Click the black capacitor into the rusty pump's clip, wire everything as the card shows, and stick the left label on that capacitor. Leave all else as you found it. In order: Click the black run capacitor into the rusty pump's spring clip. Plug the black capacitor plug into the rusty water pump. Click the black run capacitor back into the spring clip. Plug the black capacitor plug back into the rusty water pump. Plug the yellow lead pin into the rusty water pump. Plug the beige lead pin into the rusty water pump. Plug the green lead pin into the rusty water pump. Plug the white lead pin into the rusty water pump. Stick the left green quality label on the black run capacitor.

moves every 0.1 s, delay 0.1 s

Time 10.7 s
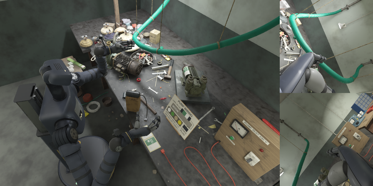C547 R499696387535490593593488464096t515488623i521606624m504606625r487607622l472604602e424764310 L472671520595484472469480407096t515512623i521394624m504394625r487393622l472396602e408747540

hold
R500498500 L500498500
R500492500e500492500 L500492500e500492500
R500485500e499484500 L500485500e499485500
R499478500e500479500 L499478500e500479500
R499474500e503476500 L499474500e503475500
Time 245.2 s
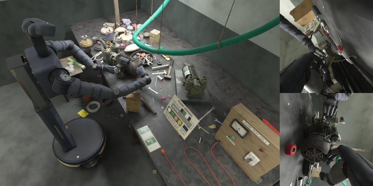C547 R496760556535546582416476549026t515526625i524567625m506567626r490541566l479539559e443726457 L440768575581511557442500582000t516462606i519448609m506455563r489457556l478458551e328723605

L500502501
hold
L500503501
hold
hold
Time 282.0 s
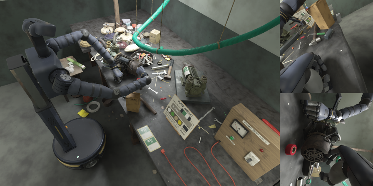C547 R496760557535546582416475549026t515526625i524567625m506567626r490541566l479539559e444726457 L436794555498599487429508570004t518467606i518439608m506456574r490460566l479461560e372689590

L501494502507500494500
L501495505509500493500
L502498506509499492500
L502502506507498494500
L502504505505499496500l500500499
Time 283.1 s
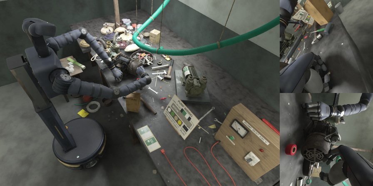C547 R496760557534546582416475549026t515526625i524567625m506567626r490541566l479539559e443726457 L437794559512599504429505570004t518467606i518439608m506456574r490460566l479461560e368688594

L497500500496502503500
L497500500496503504500
L497500500496503503500
L498500501497502502500
hold
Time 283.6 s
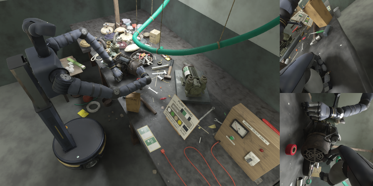C547 R496760557534546582416475549026t515526625i524567625m506567626r490541566l479539559e443726457 L436794558507600498432507573004t518467606i518439608m506456574r490460566l479461559e368688593

Ll499500500
hold
Lt500496500i501504500
Li501505500
Lt500496500
Li500505500
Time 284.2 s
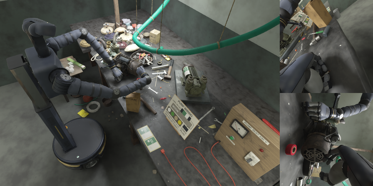C547 R496760557534546582416475549026t515526625i524567625m506567626r490541566l479539559e443726457 L436794558507600498432506573000t518463606i519443608m506456574r490460566l479461559e369688593

Li500505500
Lt500503500i499500500
Lt500499498i501503498m500500499r500500499
Lt500496498i501504498m500500497r500500497l500499498
Ll501500497
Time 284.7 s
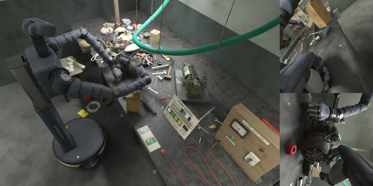C547 R496760557534546582416475549026t515526625i524567625m506567626r490541566l479539559e443726457 L436794558507600498432506573000t518464606i519446607m506456574r490460566l479461559e369688593

Lm500500497r500500497l501500497
L500500500m500500497r500500497l500500497
Li500504498m500500497
Lt500496498m500500497r500499498l500499498
hold
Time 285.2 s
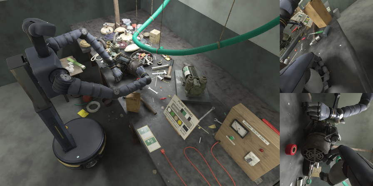C547 R496760557534546582416475549026t515526625i524567625m506567626r490541566l479539559e443726457 L436794558507600498432506573000t517463606i519447608m507456569r490460561l479461555e369688593

hold
L496491498503499498500i501504498
L493483496506499495500m500500501
L493483497510499492500r499500501l500500501
L494487499513498490500t501496498
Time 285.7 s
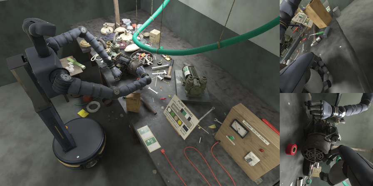C547 R496760557534546582416475549026t515526625i524567625m506567626r490541566l479539559e443726457 L434790558512599504431505573000t517463606i519447608m507456568r490459560l479460554e365683596

L494488500513498489500t501495498i501505497
L494488500513499489500
L495489500514499489500t501494497i501506496r500499499l500500499e492498506
L495489500514499488500
L494489503513500488500t501493496i501507495m500500499r500499498e485510511
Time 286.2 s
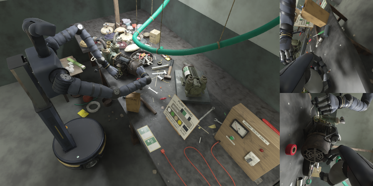C547 R496760557534546582416475549026t515526625i524567625m506567626r490541566l479539559e443726457 L432783559532590530430501571000t517462606i520447608m507456568r490459561l478460555e359682601

L494489506512503487500e479516515
L494489510511505487500t501491496i501509495m500500498l501500499e473520516
L493489511510506487500e469522516
L493489512510506486500t501490495i501510494m500500498r500500498l500499498e466523515
L494489512511506486500t501490495i501511493r500499498e467523512
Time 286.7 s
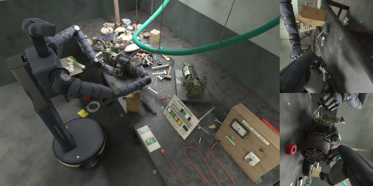C547 R496760557534546582416475549026t515526625i524567625m506567626r490541566l479539559e443726457 L429776564554571544436502576000t517462606i520447609m507456566r490458559l479460554e344692609

L493490512511506487500t502489495i501512492m500499498e467521510
L493490512510506487500e468518508
L494490512510507487500t503488494i502513491m500499498r500500499l501500499e470515506
L495491511509506487500e475512504
L497493509508505489500
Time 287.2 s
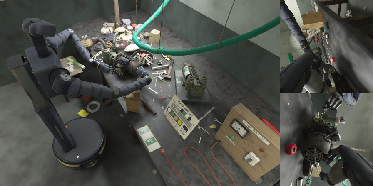C547 R496760557534546582416475549026t515526625i524567625m506567626r490541566l479539559e443726457 L427769570575546548446501584000t516461606i519447609m507455564r490458557l478459552e328701613

L500495508507504490500
L503497507505503491500
L505500505504502492500
L507501505504502493500i503514490r500499499l500499499
L507502505504502493500
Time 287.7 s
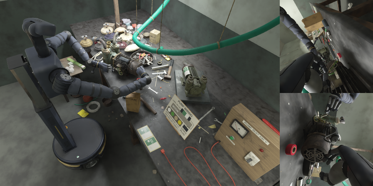C547 R496760557534546582416475549026t515526625i524567625m506567626r490541566l479539559e443726457 L428767574584527547451500587000t516461606i519447609m507455563r490458557l479459552e324706612

L508502505504502492500
L508502504504502492500
L508502505504502493500
L508502505504501493500
L508502504504501493500
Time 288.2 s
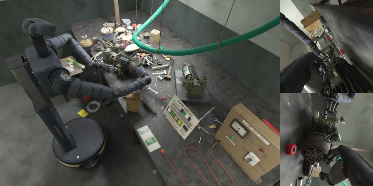C547 R496760557534546582416475549026t515526625i524567625m506567626r490541566l479539559e443726457 L433767577588511546454500589000t516461606i519447609m507455563r490457556l478458551e326712611

L507502504504502494500
L504501503502501496500
hold
hold
hold
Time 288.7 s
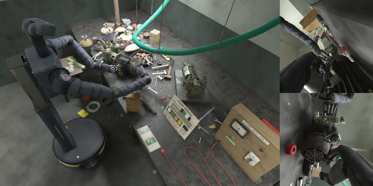C547 R496760557534546582416475549026t515526625i524567625m506567626r490541566l479539559e443726457 L435767578590503544456500590000t517461606i519448609m507455563r490457556l478458551e327713610

hold
hold
L500500501
L499500501
hold
Lt503487493
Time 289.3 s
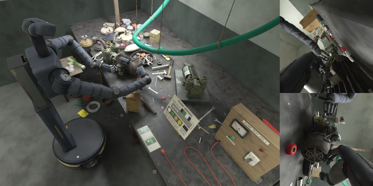C547 R496760557534546582416475549026t515526625i524567625m506567626r490541566l479539559e443726457 L435767578590503544456500590000t517461606i519448609m507455563r490457556l478458551e327713610

hold
L500501500
L500502500
L500503500
L500503500
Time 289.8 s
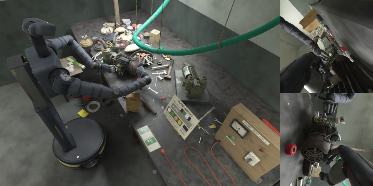C547 R496760557534546582416475549026t515526625i524567625m506567626r490541566l479539559e443726457 L435768578590503544456500590000t517461606i519448609m507455563r490457556l478458551e327714610

L500503500
hold
hold
hold
L499503501
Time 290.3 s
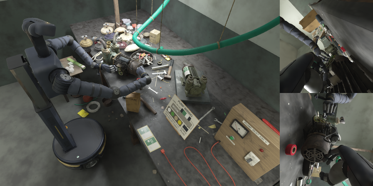C547 R496760557534546582416475549026t515526625i524567625m506567626r490541566l479539559e443726457 L435768578590502544456500590000t516461606i519448608m507455563r490457556l478458551e328714609

L499504501t503485491i503514490
L499505501i503515489
L499505501t503485490
L499505501t503484490
L499506501
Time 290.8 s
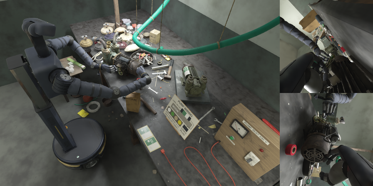C547 R496760556535546582416475549026t515526625i524567625m506567626r490541566l479539559e443726457 L435768578590502544456500590000t516461606i519448608m507455563r490457556l478458551e328714609

L499507501
L499507501
L499507501
hold
L499506501
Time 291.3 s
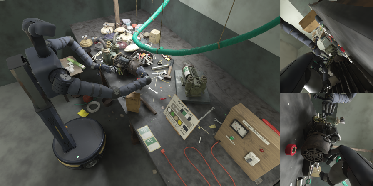C547 R496760556535546582416475549026t515526625i524567625m506567626r490541566l479539559e443726457 L435769578590502544456500590000t516461606i519448608m507455563r490457556l478458551e328715609

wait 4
Rt500493500i500507500m500507500 L499505501t504486491i503514490l500501501
L499504501t503494496i501505495m500501504r500502503l501502502
L499502501t502503499i500495498m500501508r500503506l501502507
L499501501t502506501i499492500m500503508r500502509l500502505
L500500500t501507501i499492500m500500507l500501503
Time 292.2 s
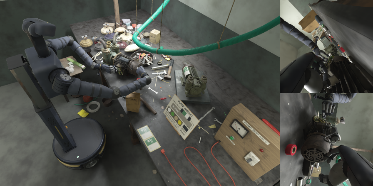C547 R496760557534546582416475549039t515520625i524574625m506574626r490541566l479539559e443726457 L435769579590503544456500590000t517461605i519445607m507456569r490460560l479460555e327715609

L498497498i499493501m500501503r500500504l500500502
L487495492500498501500t500502500m500499502e492496503
L476492486499495502500i500499500e485497504
L477485485497490504500i500502500l500500502e485498503
L485478488496486505500t500499500e493497502
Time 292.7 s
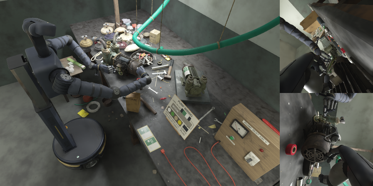C547 R496760557534546582416475549040t515520625i524574625m506574626r490541566l479539559e443726457 L428767575587506549451500587005t518467607i518437608m507457574r490460566l478460558e322713611

L493475491495484507500e503495501
L500474494493484508500e510493501
L505475496492485508500e517490501
R500498499 L508475499491486508500e522488499
R501484493498501500500 L510474500490486508500
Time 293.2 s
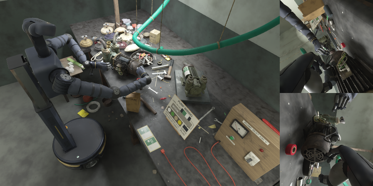C547 R496760557534546582416475549040t515520625i524574625m506574626r490541566l479539559e444726457 L426754572567524570428501569004t518466607i518439608m507456574r490460566l478461560e329709611

R502469484496502502500 L510474500490486508500
R502460476495505504500e512487457 L510474500490487509500
R501460471496508507500e512484453 L509475501489489510500
R500470471498510510500 L506478504488495511500
R499481473501512512500 L503481506487502511500
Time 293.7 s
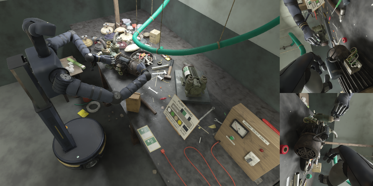C547 R497743545538554575424473559040t515520625i524574625m506574626r490541566l479539559e448720435 L430741573545548575414499551003t518466607i518439608m507456574r490460566l478461560e338699611

R498487475502513513500 L502482508485506510500
R499488475502513513500 L501483508485507510500
R499488474502513512500 L501484507485507510500
R500489475502513512500 L502484506486507510500
R500490477502512511500 L502486506487506509500
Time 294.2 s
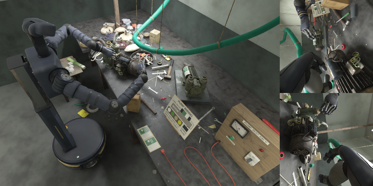C547 R497736530542562566449456574040t515520625i524574625m506574626r490541566l479539559e446717415 L431732576540574554421498561003t518466607i518439608m507456574r490460566l478461560e330685614

R499491480502511510500 L502488506488505508500e495480500
R499493485501508508500 L501491505490504507500e497486500
R500494489501506506500 L501492504493503505500e498492500
R500496494 L500496502496502503500
R500500498
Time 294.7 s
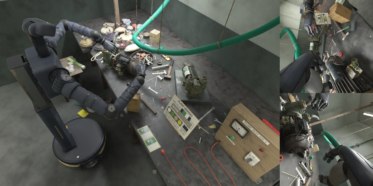C547 R496732521543567561469447579040t515520625i524574625m506574626r490541566l479539559e444713406 L432727578534586537426500567003t518466607i518439608m507456574r490460566l478461560e329679614

L500500500500500500500
hold
hold
R499499501
R498498501
R496497502501499501500
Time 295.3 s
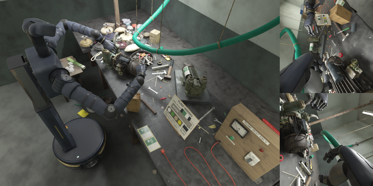C547 R496732521543567561469447579040t515520625i524574625m506574626r490541566l479539559e444713406 L432727578534587537426500568003t518466607i518439608m507456574r490460566l478461560e329679614

R495496503501498501500e498506502
R494494504502498501500e497511504
R493493503502498502500e496512503
R493493502502498502500e496514504
R495492501502499502500e495516505
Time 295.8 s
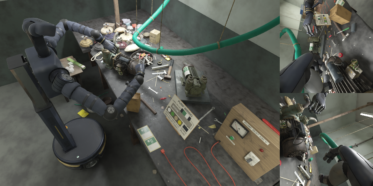C547 R493729523539566564468444577040t515520625i524574625m506574626r490541566l479539559e443718408 L432727578534587537426500568003t518466607i518439608m507456574r490460566l478461560e329679614

R496493498502500503500e493519505 L500500500
R498494494501502504500e491520504
R501495489501503504500e489522504
R504497484501505504500e487523503
R508501479500507505500e485523502
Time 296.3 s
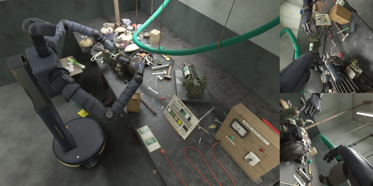C547 R492726520537567565474440576040t515520625i524574625m506574626r490541566l479539559e437729410 L432727578534587537426500568003t518466607i518439608m507456574r490460566l478461560e329679614

R511504473500509506500e483523502
R513508466499511508500e480524500
R515512459498513509500e478524499
R516516452497515509500e477523498
R516521446497518511500e475521497
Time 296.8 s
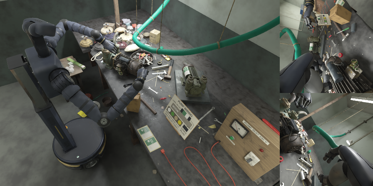C547 R499730501539573556499439579040t515520625i524574625m506574626r490541566l479539559e426742409 L432727578534587537426500568003t518466607i518439608m507456574r490460566l478461560e329679614

R514524441497519512500e473520496
R511526437496520512500e473518496
R507529434496521513500e473516495
R503529432496522513500e473514494
R498529432495521513500e474511494
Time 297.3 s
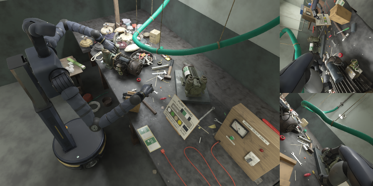C547 R505745465538585537542449575040t515520625i524574625m506574626r490541566l479539559e410752407 L432727578534587537426500568003t518466607i518439608m507456574r490460566l478461560e329679614

R494528435496520512500e475509494
R491525439496519511500e477508495
R488522444496518511500e480506495
R487518451497516509500e482505495
R488515459497513507500e485503496
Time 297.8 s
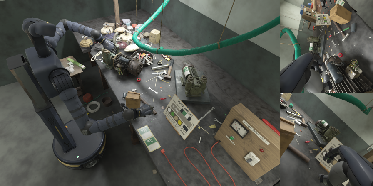C547 R500760430529594519576466555040t515520625i524574625m506574626r490541566l479539559e398756404 L432727578534587537426500568003t518466607i518439608m507456574r490460566l478461560e329679614

R489511469497510506500e489502497
R492507478498507504500e492501498
R495504488499504503500
R498502496
R500500499
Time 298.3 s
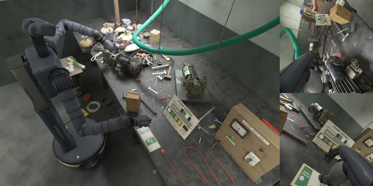C547 R495764417523597512586474544040t515520625i524574625m506574626r490541566l479539559e394757403 L432727578534587537426500568003t518466607i518439608m507456574r490460566l478461560e329679614

hold
hold
R502512502498500504500t500498500i500502500m500502500
R504524503496500508500t500492500i500508500m500508500
R506531503494501510500
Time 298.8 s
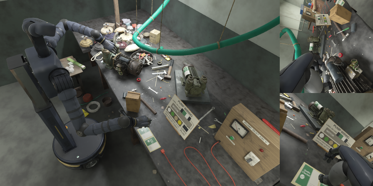C547 R496768417518598510587479545042t515519625i524576625m506575626r490541566l479539559e395756403 L432727578534587537426500568003t518466607i518439608m507456574r490460566l478461560e329679614

R506532503494501510500
R505529503495500509500
R504524502496500508500
R503519502497500506500
R501516501498500503500
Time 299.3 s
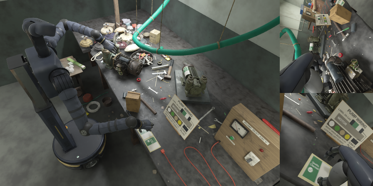C547 R498784418501600501589499545055t515512625i524582625m506582626r490541566l479539559e401755403 L432727578534587537426500568003t518466607i518439608m507456574r490460566l478461560e329679614

R501513500
R500512501
R500507501
hold
hold
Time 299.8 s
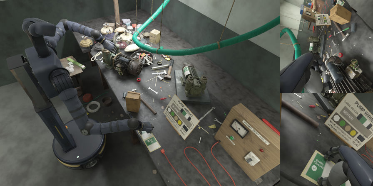C547 R498790418500600499589500545055t515512625i524582625m506582626r490541566l479539559e401755404 L432727578534587537426500568003t518466607i518439608m507456574r490460566l478461560e329679614

hold
R500502500
R500504500
R499505500m500501500
hold
R499506499
Rt500499500
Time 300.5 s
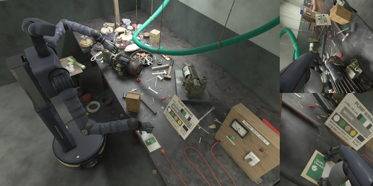C547 R498790418500600499589500545055t515512624i524582625m506582625r490541566l479539559e401755404 L431727578534587537426500568003t518466607i518439608m507456574r490460566l478461560e329679614

R500505500
hold
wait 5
R499505500500500502500
R500505500499500503500m499501501
R500505500499500503500
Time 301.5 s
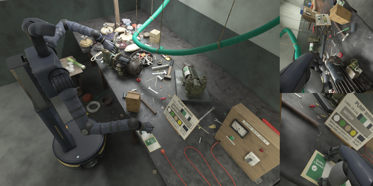C547 R499790418499600499589501545056t515511624i524582625m506582625r490541566l479539559e402755404 L431727578534587537426500568003t518466607i518439608m507456574r490460566l478461560e329679614

hold
Rm500502501
Ri500501500
hold
R499506499
Rm500503502
hold
Ri499501501
Rt500503500i500498501m500500501
R499506499500500501500t501514498i499492499m500494499r500500498l500501499
Rt502527495i499486498m500488497r500500497l501500497
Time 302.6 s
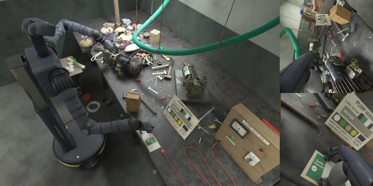C547 R499790419499600499589502545054t515513624i524582626m506581625r490541566l479539559e402755404 L431727578534587537426500568003t518466607i518439608m507456574r490460566l478461560e329679614

Rt503535490i499480496m500482495l501500497
Rt499491501i500499500m500502501r500500502l500500501
Rr500500502l500500502
Rt498476505i501509502r500500502
Ri501508502m500506502l500500501
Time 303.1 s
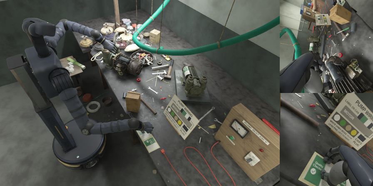C547 R498790418499600499589502545038t515521623i523573624m506574624r490541565l479539559e401755404 L431727578534587537426500568003t518466607i518439608m507456574r490460566l478461560e329679614

Rt500496501i501508502m500505502
R500505500499500503500t500499500i501508501
R501505501498500505500i501509501
R500505500497500505500
R497505498498500504500i500508500
